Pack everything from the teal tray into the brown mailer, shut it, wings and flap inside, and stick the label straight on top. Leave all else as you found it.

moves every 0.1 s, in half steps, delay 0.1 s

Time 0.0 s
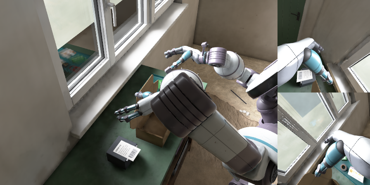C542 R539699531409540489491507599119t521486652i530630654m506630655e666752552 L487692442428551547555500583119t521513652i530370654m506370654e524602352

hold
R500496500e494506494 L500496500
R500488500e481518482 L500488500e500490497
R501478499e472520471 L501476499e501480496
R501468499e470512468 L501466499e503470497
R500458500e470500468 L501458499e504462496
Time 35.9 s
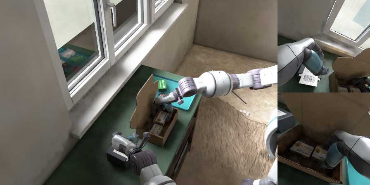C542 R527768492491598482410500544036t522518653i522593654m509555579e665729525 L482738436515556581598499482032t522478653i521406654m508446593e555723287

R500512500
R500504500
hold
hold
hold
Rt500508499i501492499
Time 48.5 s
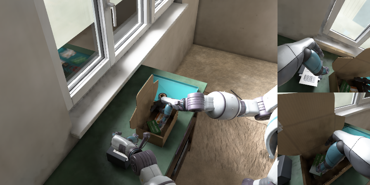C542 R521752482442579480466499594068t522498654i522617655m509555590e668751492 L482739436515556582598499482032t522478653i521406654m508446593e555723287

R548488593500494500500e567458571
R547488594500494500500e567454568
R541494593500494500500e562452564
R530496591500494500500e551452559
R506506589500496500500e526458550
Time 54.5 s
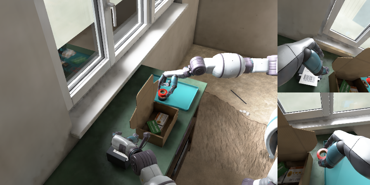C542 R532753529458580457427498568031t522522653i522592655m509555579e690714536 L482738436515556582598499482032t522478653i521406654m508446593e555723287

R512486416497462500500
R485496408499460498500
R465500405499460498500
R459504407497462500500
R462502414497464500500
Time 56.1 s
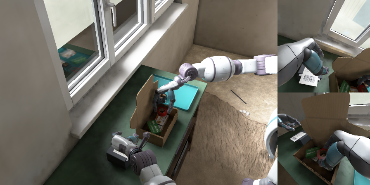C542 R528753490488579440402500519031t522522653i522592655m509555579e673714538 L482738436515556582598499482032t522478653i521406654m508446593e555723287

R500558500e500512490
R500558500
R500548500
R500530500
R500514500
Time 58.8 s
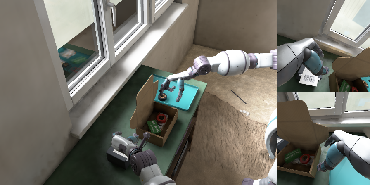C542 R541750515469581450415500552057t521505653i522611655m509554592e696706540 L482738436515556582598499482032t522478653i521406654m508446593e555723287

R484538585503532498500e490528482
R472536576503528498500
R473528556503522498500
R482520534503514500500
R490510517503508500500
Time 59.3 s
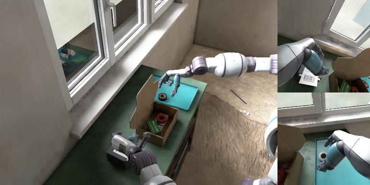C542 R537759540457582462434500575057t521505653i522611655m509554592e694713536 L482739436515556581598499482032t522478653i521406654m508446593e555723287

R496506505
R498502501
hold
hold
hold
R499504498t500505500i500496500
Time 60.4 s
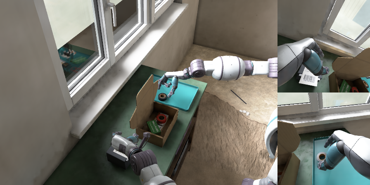C542 R535764541456582464436499577047t521512653i522604655m509554592e692717534 L482738436515556581598499482032t522478653i521406654m508446593e555723287

R494532495t500504500i500495500
R494530495t500504500i500495500
R495524496t500504500i500495500
R498518497t500504500i500495500
R499508498t500504500i500495500
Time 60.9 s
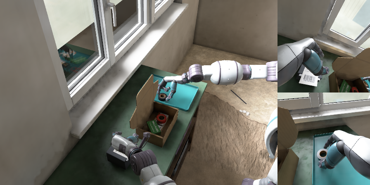C542 R534772540456582464436499577037t521518653i522597655m509554592e690721531 L482738436515556581598499482032t522478653i521406654m508446593e555723287

Rt500504500i500495500
Rt500504500i500495500
Rt500504500i501495500
Rt499504500i500499500
Ri500497500
Rt500508499i501492499m500500497
Rt500511498i501488498m500499496
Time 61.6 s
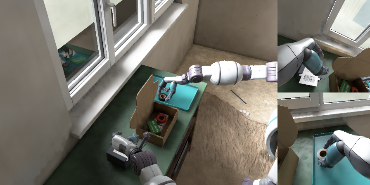C542 R534772540456582464436499577031t522522653i522591655m509554592e689721530 L482738436515556582598499482032t522478653i521406654m508446593e555723287

hold
Rt500513498i502487498m500500496
Rm500500496
Rm500500496
Rm500500496
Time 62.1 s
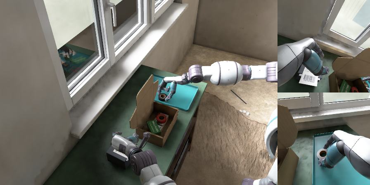C542 R534772540456582464436499577029t522522653i522589655m509554586e689721530 L482738436515556582598499482032t522478653i521406654m508446593e555723287

R500490500
R499474498m500500496
R501456487500504500500
R502446472500506500500e506498501
R503444449500508500500m500501498e504510492
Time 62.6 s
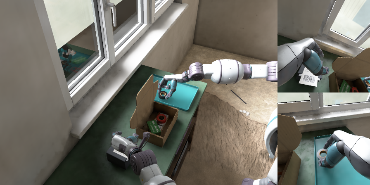C542 R534766538455582465438499578029t521522653i522589655m509554581e690720531 L482738436515556582598499482032t522478653i521406654m508446593e555723287

R503446432500512500500e499524478
R504452419500514500500e494536467
R502452413500514500500e485540464
R498462411499516498500e476546458
R494472411500516500500
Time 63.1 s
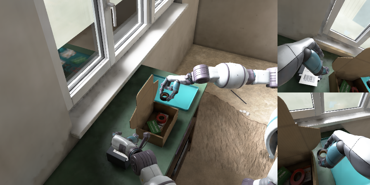C542 R534753521451582470447499584029t521522653i522589655m509555579e690727525 L482739436515556581598499482032t522478653i521406654m508446593e555723287

R489486408502516499500t502513499m500501500
R483500402500518497500
R478504406499518498500e444556427
R478508413500516500500e449546434
R484506435502510499500
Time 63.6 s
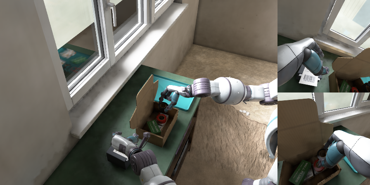C542 R530749495446582479463499593030t522523654i522589655m509556579e678742508 L482738436515556582598499482032t522478653i521406654m508446593e555723287

R490506458502506499500
R493500480500504500500
R499502491
hold
hold
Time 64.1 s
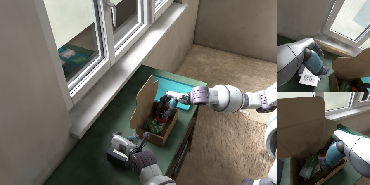C542 R528750487445582482467499595030t522523654i522589655m509556579e671748499 L482738436515556581598499482032t522478653i521406654m508446593e555723287

hold
R500510500
R500522500
R503534500
R503542500
R503540500e514502495
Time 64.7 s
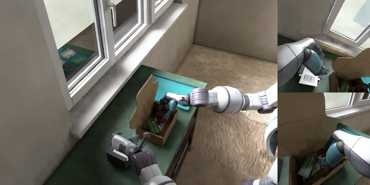C542 R528754487445582482467499594030t522523654i522589655m509556579e673748498 L482738436515556581598499482032t522478653i521406654m508446593e555723287

R500530500e509500499
R500520500e506500498
R500512500
hold
hold
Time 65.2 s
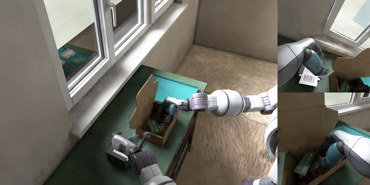C542 R528761487445582482467499594030t523523654i522589655m509556579e675749497 L482738436515556581598499482032t522478653i521406654m508446593e555723287

hold
hold
R500508500
R500510500
R500512500
hold
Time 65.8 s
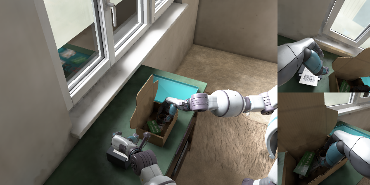C542 R528761487445582482467498594030t524523654i523589655m509556579e676749497 L482738436515556582598500482032t522478653i521406654m508446593e555723287

hold
R500512500 L506514515
R500514500 L513526532
L523530550500498500500
L531524561
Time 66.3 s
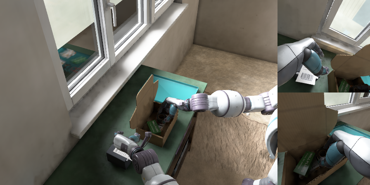C542 R528762487445581482467498594030t524523654i523589655m509556579e676749497 L484742440515556582598499482032t522478653i521406654m508446593e556726290

L537516557
L540504543500502500500
L545502515500506500500
R499510498 L549504490500508500500
R499512498t498512498 L552508480500512500500
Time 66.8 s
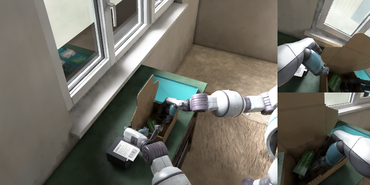C542 R528762487445582482467498594029t524523654i523589655m509556579e676749497 L496745450517556581598499480032t522478653i521405655m508446593e562736300

L554510487500514500500
R500514500 L550510499500516500500e487472468
L550510512499518498500i501505500e476474480
L543506526499520498500i501506500
L534500542500522500500
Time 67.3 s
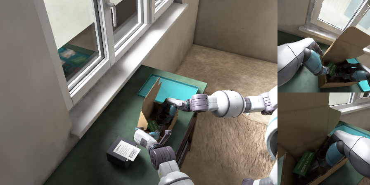C542 R528762487445581482467498594030t524522653i523589655m509556579e676749497 L509747448526556578595500469034t522478653i521402655m508446593e561731291

L518492553498522501500i501506500
L506492554497518500500
L499494537499512498500i500503500
L495498511500504500500i500501500
L493504469500490500500i500499500
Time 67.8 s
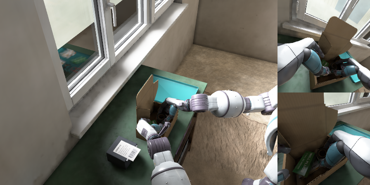C542 R528762487445581483467498594030t524522653i523589655m509556579e676749497 L515746460539557572588499453030t522478653i522410655m508446593e550728299

L492510437502480499500
L488512435502480499500i499497500
L487508453503484500500i499497500
L488506476502490499500
R500514500 L494504492
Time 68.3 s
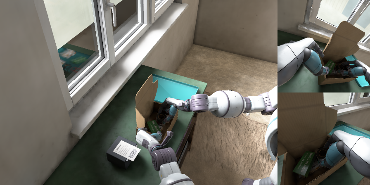C542 R528762487445581482467498594030t524522653i523589655m509556579e676749497 L512747448529556578594500465031t521478653i522407655m508446593e561729289

hold
hold
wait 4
L497502502
hold
hold
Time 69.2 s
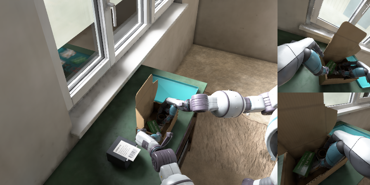C542 R528762487445581483467498594030t524522653i523589655m509556579e676749497 L511748447528556578594499467031t521478653i521406655m508446593e562729289

hold
R500512500t498506499i500494499 L501500502500496500500t500497500i501504500
R500508500t500499500i500499500 Lt500495500i501505500
R500504500i500501500 L501502502498496501500
R499502498 Lt500496500i500505500
R500500500t499500500i500502500 Lt500497500i500505500
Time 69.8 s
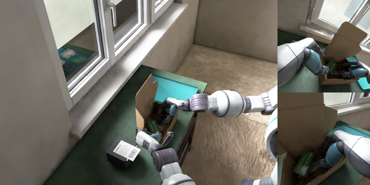C542 R528762487445582482467498594032t524520653i523589655m509556579e676749497 L511748447526556579595500469026t522474653i522410655m508446593e565731290

R500498500t500499500 Lt500497500i500505500
R500488497t500495500i499506500m500500501 Lt500497500i501505500
R501472494t499492500i499510500m500499506 Lt500496500i501505500
R504454495501498502500t499491500i499512500m500498509e493492515 Li501505500
R506444498503492505500t498491500i499511500m500498509 Lt500496500i500505500
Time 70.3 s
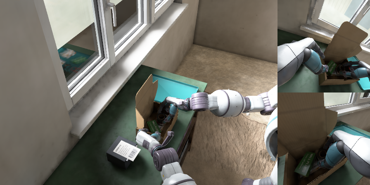C542 R529759487445582482467499594039t523516654i522596655m509555581e675749497 L511748447525556579595500470018t522470653i523417655m508446593e565732290

R509446509505484511500t498495500m500500507 Lt500496500i500505500
R509456520508476514500t499498500m500501505 Lt499496500i500505500
R511464529509472516500 L503500500500498500500t499496500i500505500
R510466532508470519500t500501500e559446571 L505500504499494498500t500496500i501505500
R511470534509470520500m500500501e562438571 L513502508496484498500t500496500i501505500
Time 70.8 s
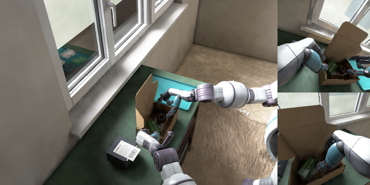C542 R531746489441578478453489587052t521509654i521607655m509555592e682742508 L511748447525556579595500470009t521464653i524425655m508446593e565732290

R510470535509470520500 L518502512493474500500t500496500i501505500
R509468538509468520500 L522500514493468500500t500496500i500505500e589572567
R506466540509468520500 L523500516493466500500t500496500i500505500e591570578
R503464542510470522500 L521502517492464499500t500495500i500505500e592566589
R500464542509470520500 L521504519490464500500t500495500e589560599
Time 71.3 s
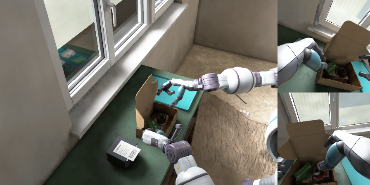C542 R533737498436570468433471569051t521509654i521607655m509555593e695724526 L515748450507560580600498493000t522458653i524432655m508446593e584747303

R499464544509468520500 L517502527491464501500t500495500e581550609
R499462544509468520500 L514504537492464499500t500495500e570542614
R495464542509468520500 L509506545492464499500t500495500e544530611
R489466540508470519500 L506506550490466500500t500499500i500501500e515520602
R482472534507474517500 L503506547491468501500t500497499i501505499m500500498e498512587
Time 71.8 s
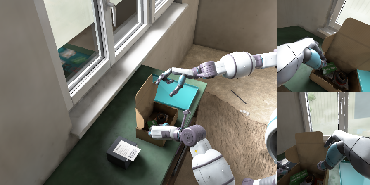C542 R533726508435562456424452543051t521509654i521607655m509555593e699701542 L518749457483566573597497526000t521452654i525434655m508446593e603760330

R478476528506476515500 L501506540493472500500i501505499m500500497e491506575
R476480524508476514500 L502508538494476499500t500496499m500501496e484502568
R472476527510474518500e449450528 L501512540494476499500t500497499m500500496e473498563
R468476527510470518500e443466520 L499522540494478499500t500496499e465496551
R467476526509470516500e438474516 L494532536496486498500m500499497e456494528
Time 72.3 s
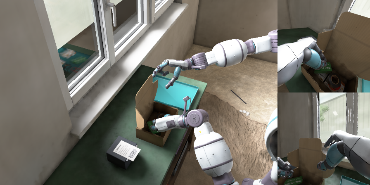C542 R528720515437557447424439524051t521509654i521607655m509555593e689684553 L518751467466569564588499548000t521452653i525435655m508446590e601761350

R468478525509474516500e443480513 L490540524e452492504
R477484516508480511500e456490507 L490534514e460494492
R487490509505488507500e472494502 L495520506500500500500t500497499m500500499e473494492
R496494505e488496501 L500506503e485496496
Re496500501
